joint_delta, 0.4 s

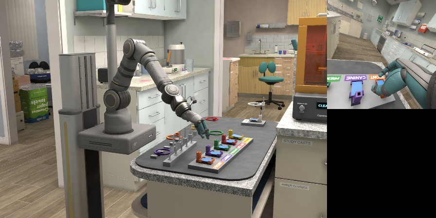R joints 5 20 -21 112 105 8 -72, 557 -180 111, 38 18 -91, 71 -69 17, 16, tips 13 19 104, 13 58 105, 5 37 62. Torso joints 476. Base. Camera 973 -1457 481, -41 89 -19, 91 42 -1

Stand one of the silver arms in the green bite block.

R540472494512368673463499t500501501i500501501m500500500 B500500500
